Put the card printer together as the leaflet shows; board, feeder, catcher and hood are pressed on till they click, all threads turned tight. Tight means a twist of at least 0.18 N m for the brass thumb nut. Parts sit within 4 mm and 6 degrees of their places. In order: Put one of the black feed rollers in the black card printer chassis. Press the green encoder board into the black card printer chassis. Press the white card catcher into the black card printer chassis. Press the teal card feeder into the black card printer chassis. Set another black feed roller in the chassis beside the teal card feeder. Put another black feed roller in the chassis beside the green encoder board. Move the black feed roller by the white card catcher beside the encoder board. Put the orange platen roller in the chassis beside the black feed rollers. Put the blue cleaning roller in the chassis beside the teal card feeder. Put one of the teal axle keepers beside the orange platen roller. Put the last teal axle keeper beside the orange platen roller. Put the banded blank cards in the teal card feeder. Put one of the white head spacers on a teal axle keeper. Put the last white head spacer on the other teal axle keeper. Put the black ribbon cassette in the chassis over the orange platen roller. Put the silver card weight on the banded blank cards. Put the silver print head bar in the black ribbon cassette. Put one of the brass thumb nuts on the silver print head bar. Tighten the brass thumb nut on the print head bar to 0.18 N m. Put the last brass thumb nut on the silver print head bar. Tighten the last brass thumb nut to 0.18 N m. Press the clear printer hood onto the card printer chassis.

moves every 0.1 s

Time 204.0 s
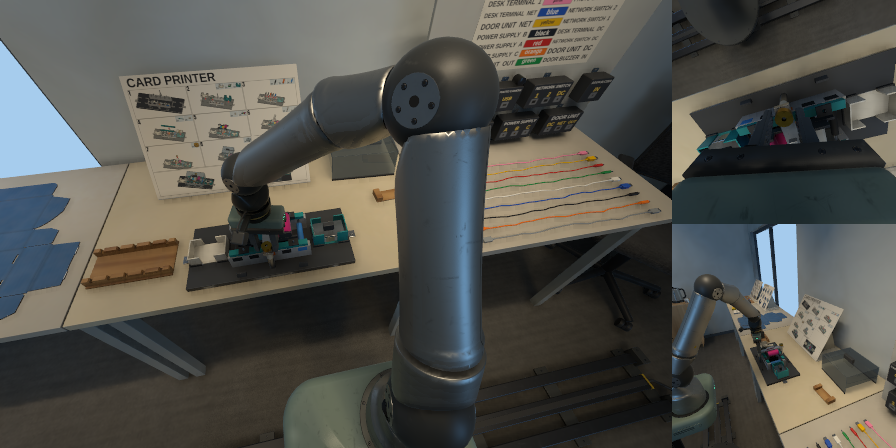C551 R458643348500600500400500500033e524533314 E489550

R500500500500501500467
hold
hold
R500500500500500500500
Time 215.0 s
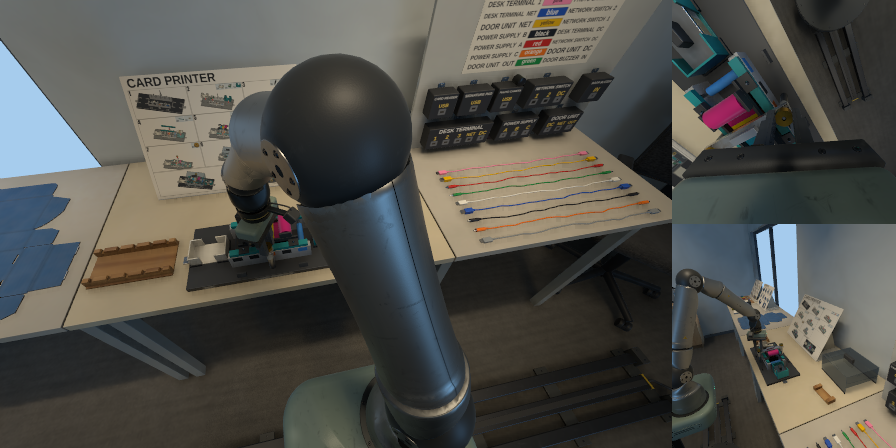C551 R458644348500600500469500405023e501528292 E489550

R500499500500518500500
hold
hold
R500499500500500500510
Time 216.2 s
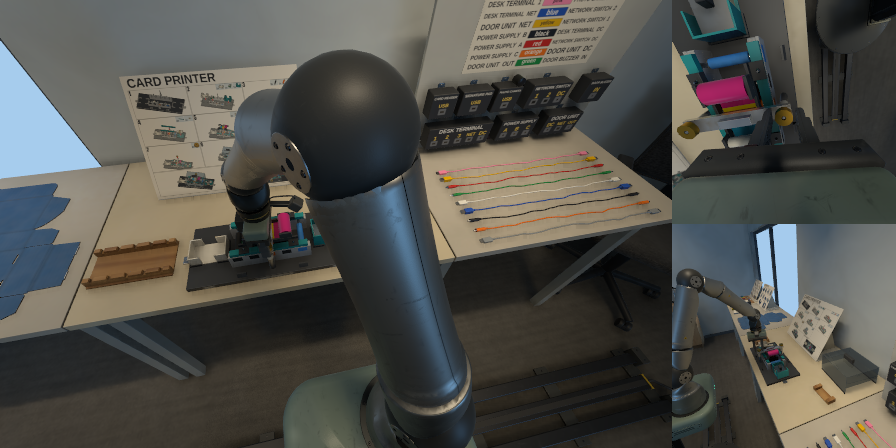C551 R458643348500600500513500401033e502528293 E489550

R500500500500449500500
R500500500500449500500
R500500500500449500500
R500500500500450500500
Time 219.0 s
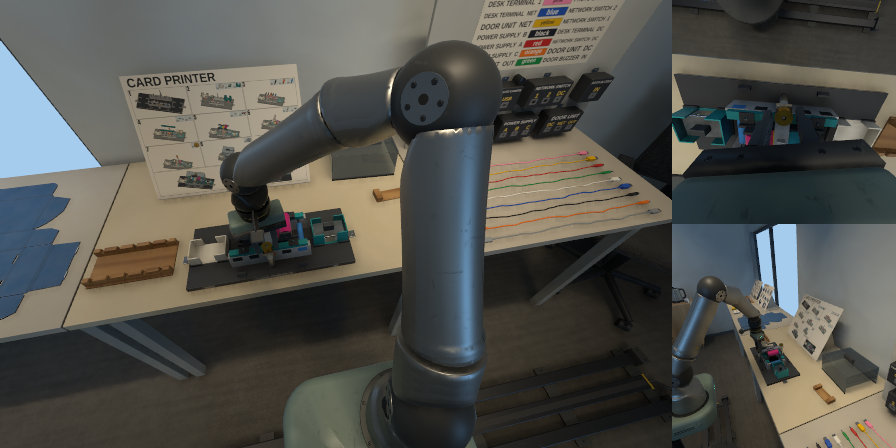C551 R458643349500600500407500462033e526534317 E489550

hold
hold
hold
R500500500500504500500
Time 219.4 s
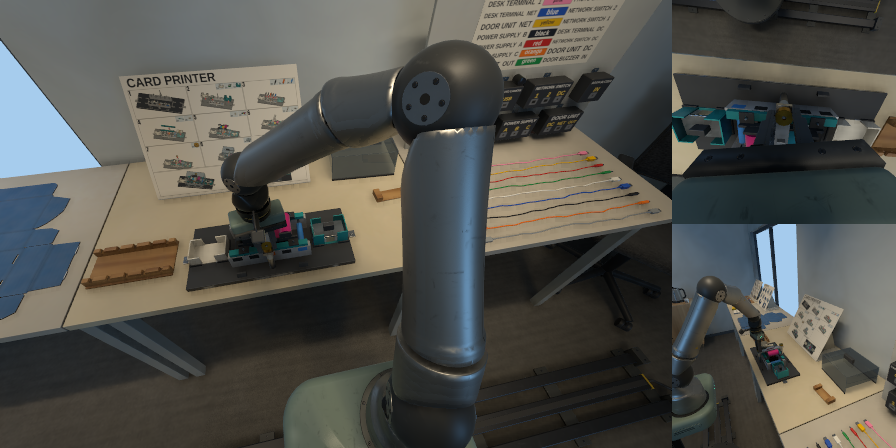C551 R458643349500600500407500463023e527534317 E489550

R500500500500522500500
R500500500500541500500
R500500500499549500500
R500500500499551500500
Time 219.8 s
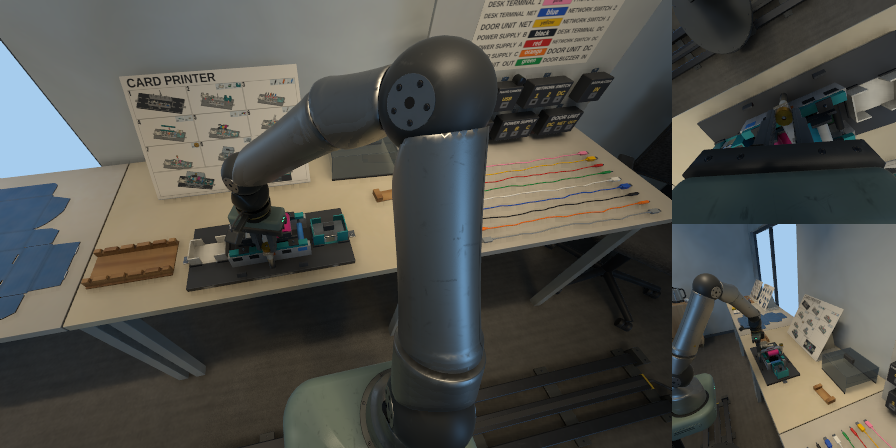C551 R458643349500600500401500514023e523532313 E489550

R500500500500551500500
R500500500500550499500
R500500500500550499500
R500500500500551500500
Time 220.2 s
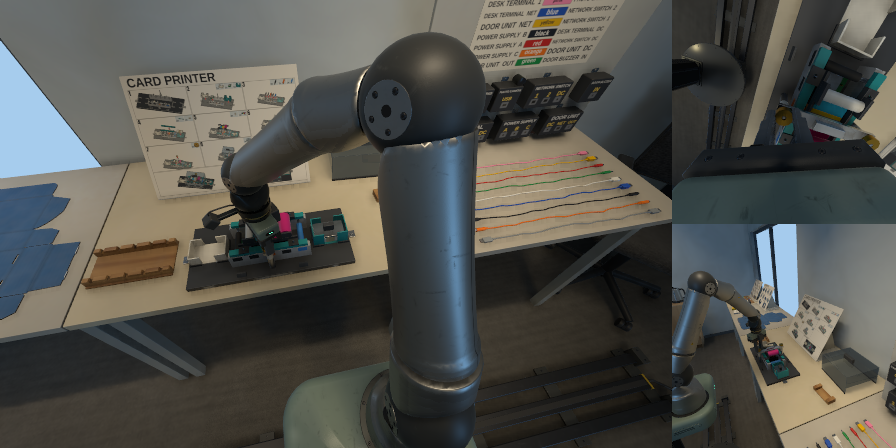C551 R458643349500600500439500580023e518530308 E489550

R500500500500551500500
R500500500499551500500
R500500500499551500500
R500500500500551500500
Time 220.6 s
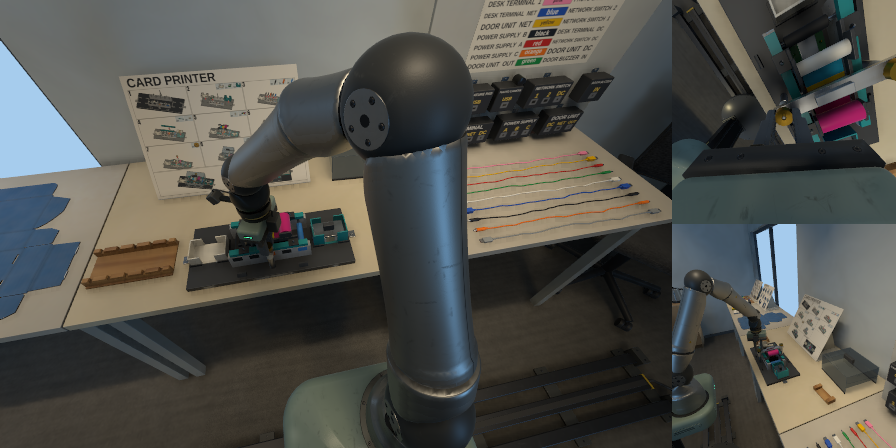C551 R458643349499600500524500597023e514529304 E489550

R500500500500550500500
R500499500499550500500
R500499500499551500500
R500499500499551500500
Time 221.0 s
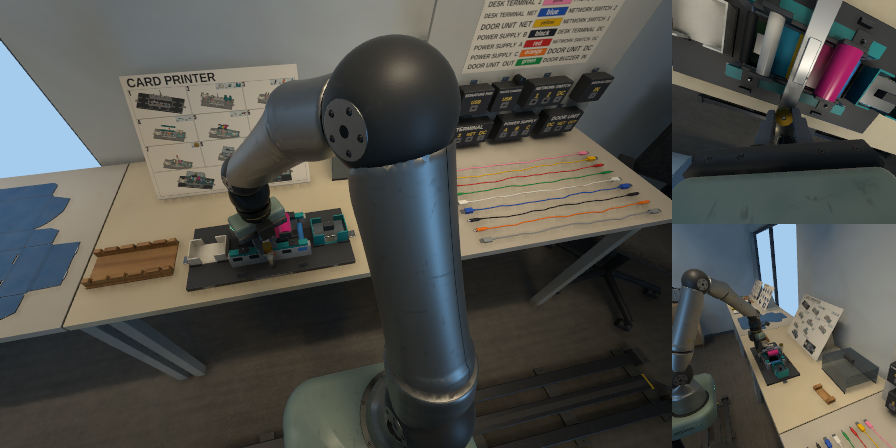C551 R458643348500600500580500561023e511528300 E489550

R500499500499551500500
R500499500500551500500
R500499500500551500500
R500499500500551500500
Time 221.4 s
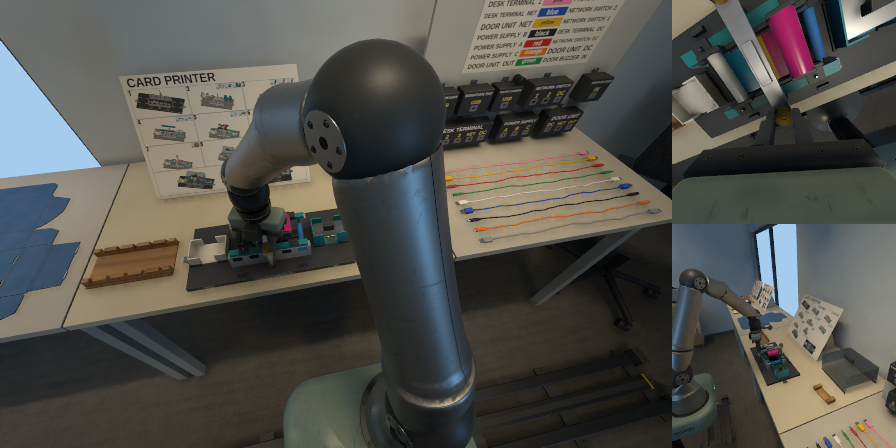C551 R458644348500600500597500476023e508528298 E489550

R500499500500551500500
R500499500499550500500
R500499500499550500500
R500499500500551500500
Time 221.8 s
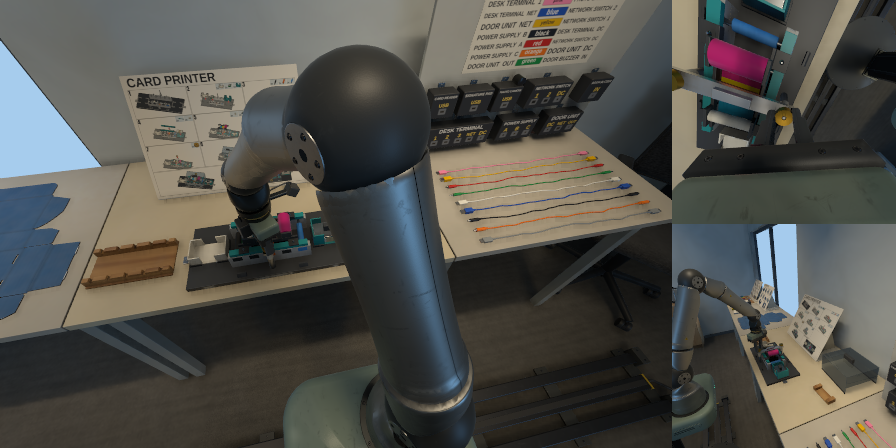C551 R458644348500600500552500415023e504528295 E489550

R500499500500551500500
R500499500500551500500
R500499500500551500500
R500499500500547500500
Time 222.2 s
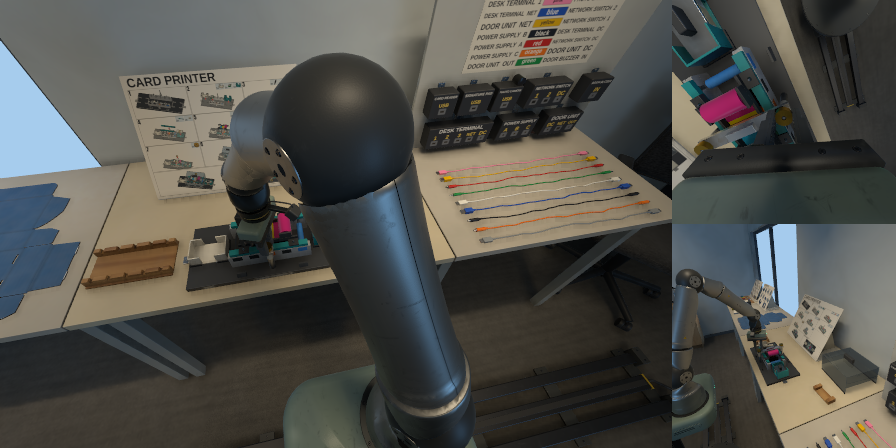C551 R458644348499600500486500401023e501528292 E489550

R500499500499529500500
hold
R500499500500501500500
hold
hold
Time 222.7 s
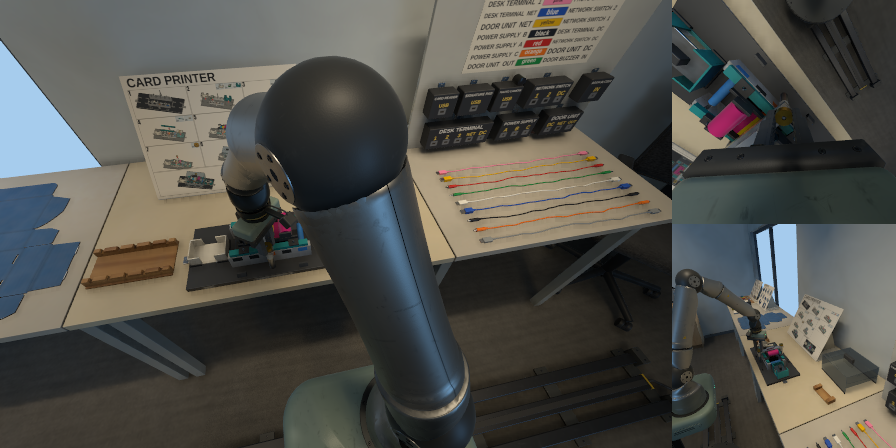C551 R458644349499600500461500408023e500528291 E489550

R500499500500500500510
hold
R500500500500496500500
R500500500500478500500
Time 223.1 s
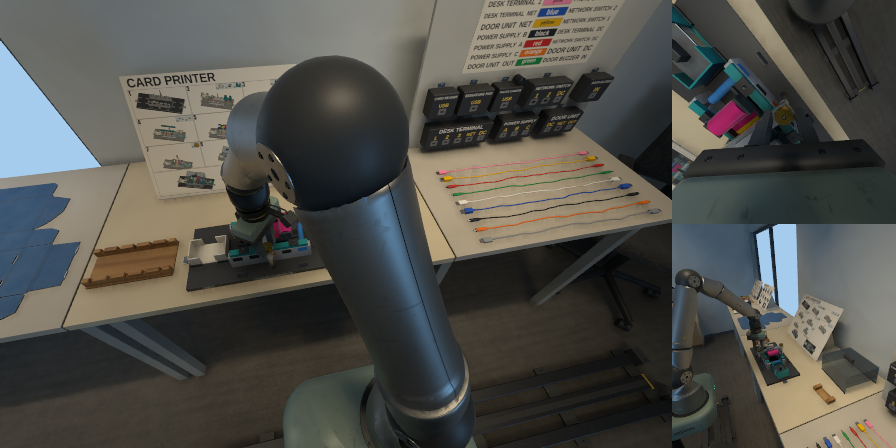C551 R458643349499600500464500407033e500528291 E489550

R501500500500459500500
R500500500500451500500
R500500500500449500500
R500500500500449500500
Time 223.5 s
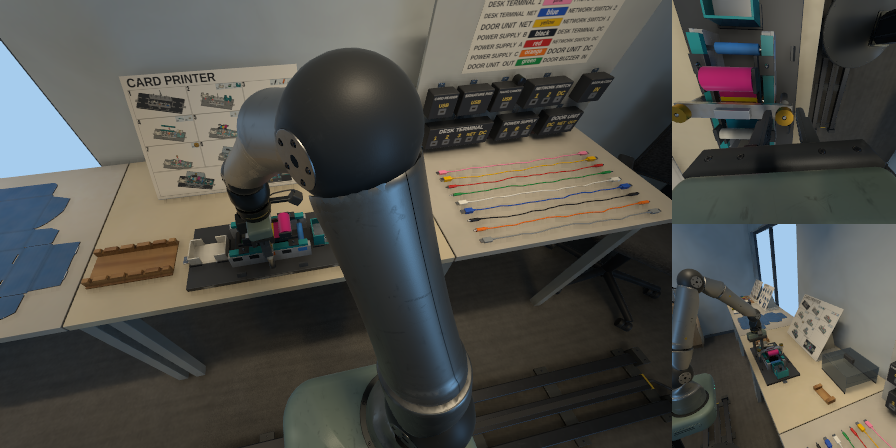C551 R458643349500600500541500409033e503528294 E489550

R500500499500450500500
R500500500500449500500
R500500500500449500500
R500500500500449500500
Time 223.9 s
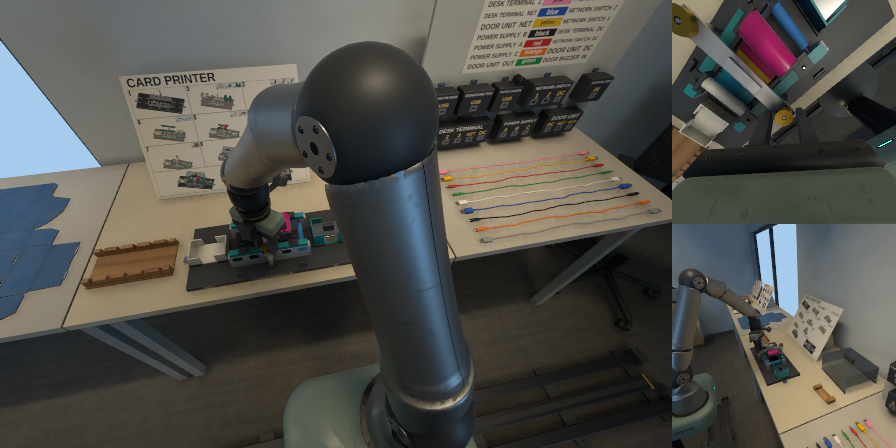C551 R458643348500600500594500465033e506528296 E489550

R500500500500449500500
R500500500500450500500
R500500500500450500500e510501509
R500500500500449500500
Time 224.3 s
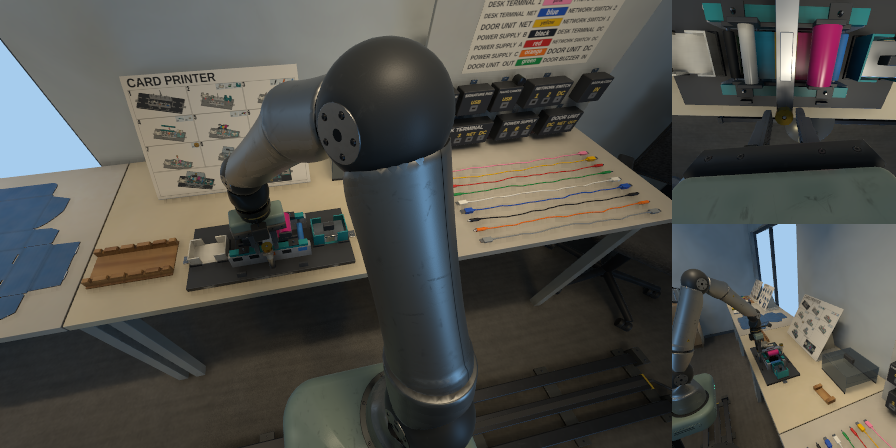C551 R458643348500600500591500541033e510528300 E489550

R500500500500449500500
R499500499500450500500
R500500500500450500500
R501500501500449500500
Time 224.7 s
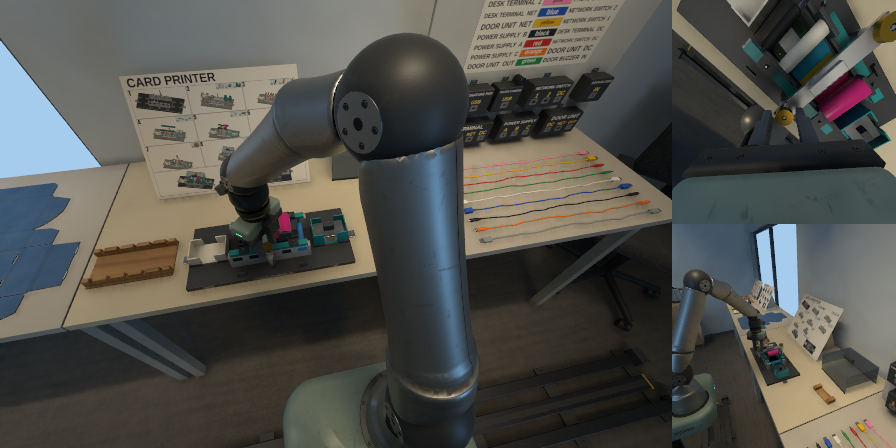C551 R458643348500600500545500589033e513529303 E489550

R500500500500449500500
R500500500500449500500
R500500500500449500500
R500500500500449500500
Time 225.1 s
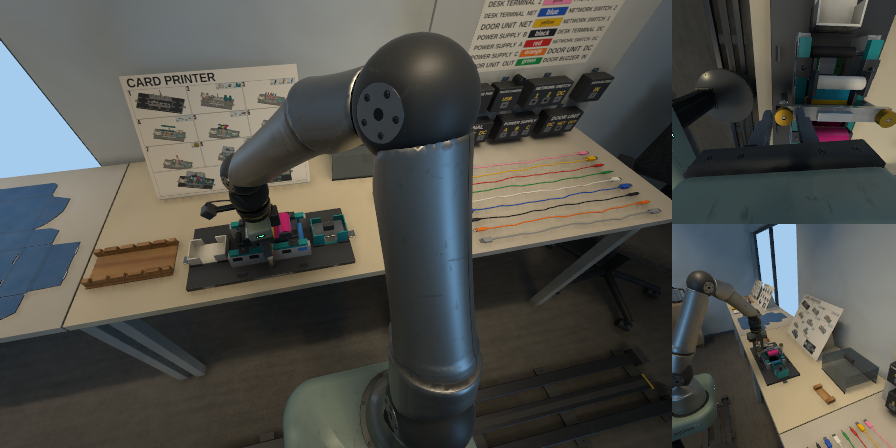C551 R458643349500600500468500595033e517530306 E489550

R500500500500450500500
R500500500500450500500
R500500500500449501500
R500500500500449501500
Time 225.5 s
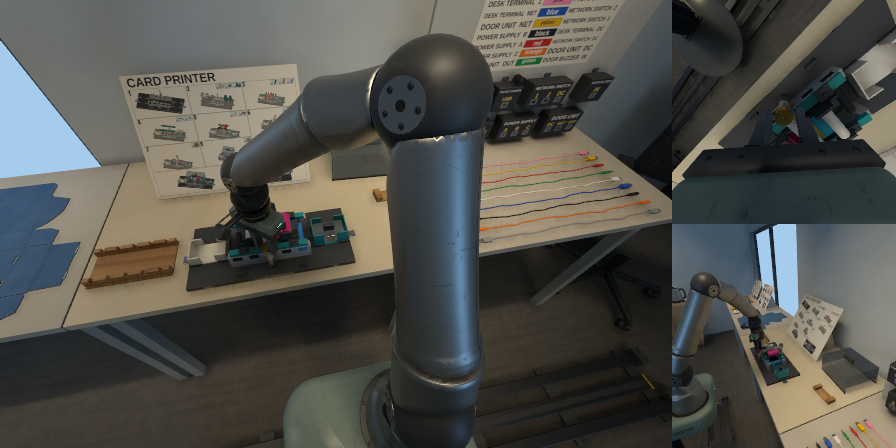C551 R458643349499600500406500535033e521531311 E489550

R500500500500449500500
R500501500500449500500
R500501500500453500500
R500500500500472500500
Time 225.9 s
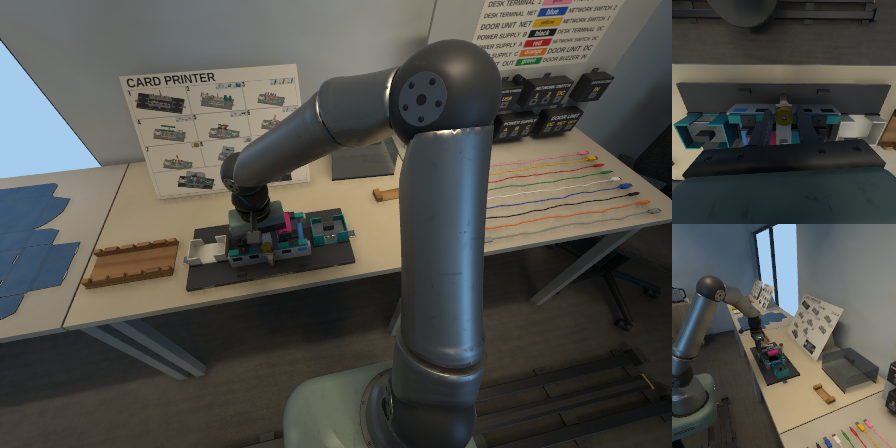C551 R458643348500600500406500465033e526534316 E489550

R500500500500491500500
hold
R500500500500500500467
hold
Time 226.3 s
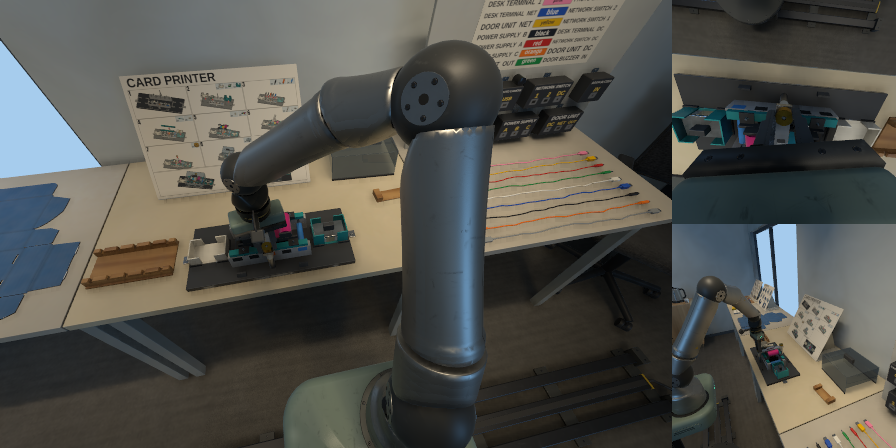C551 R458643348500600500408500462024e526534317 E489550

hold
hold
R500500500500504500500
R500500500500523500500
R500500500500544500500
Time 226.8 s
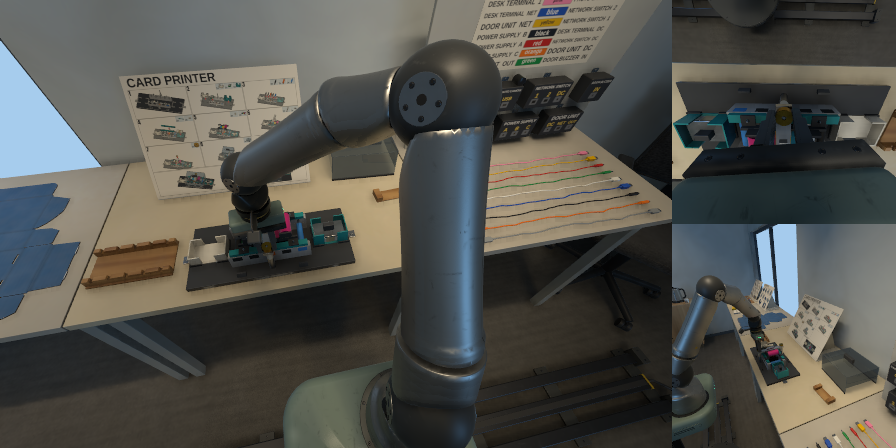C551 R458643348500600500403500476023e525534315 E489550

R500500500500553500500
R500500500500554500500
R500500500500553500500
R500500500500553500500
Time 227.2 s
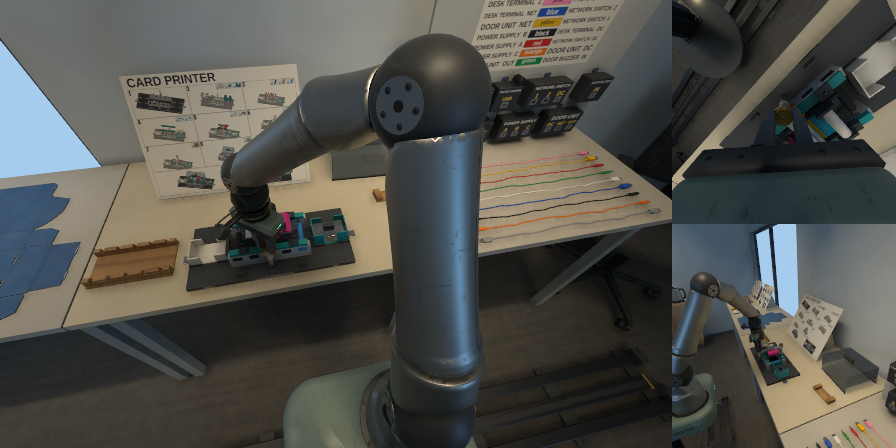C551 R458643348500600500417500555023e520531310 E489550

R500500500500554500500
R500500500500554500500
R500500500500554500500
R500499500500554500500
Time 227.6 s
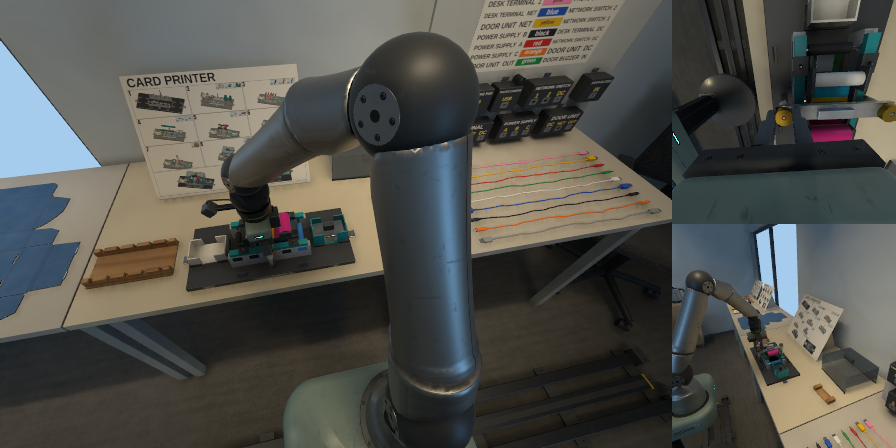C551 R458643349499600500474500597023e515529305 E489550

R500499500499553500500
R500499500499554500500
R500499500499554500500
R500499500499554500500
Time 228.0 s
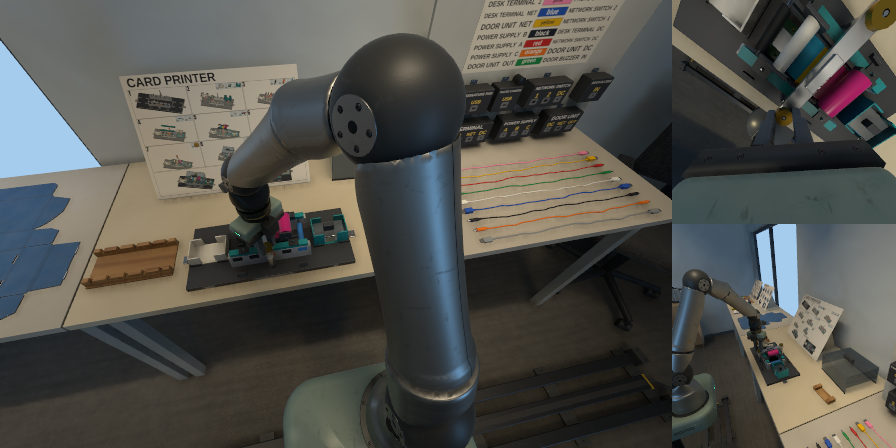C551 R458643349500600500562500578023e512528301 E489550

R500499500499554500500
R500499500499554500500
R500499500499554500500
R500499500500553500500
